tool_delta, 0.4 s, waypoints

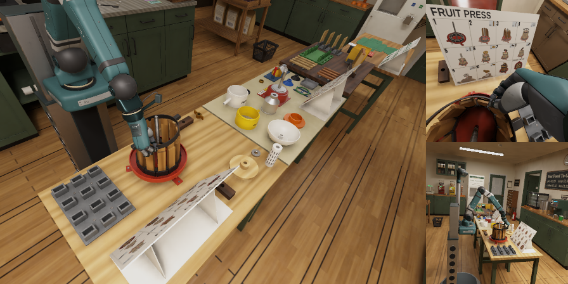R -133 593 527, 30 88 38, 5 38 -92, 0, tips 15 39 124, 20 52 125, 4 55 125. Base. Camera 1585, 10 71 70, 99 -13 0

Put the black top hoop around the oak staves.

R499502513500501500500t507529486i499487494m501490495 B500500500
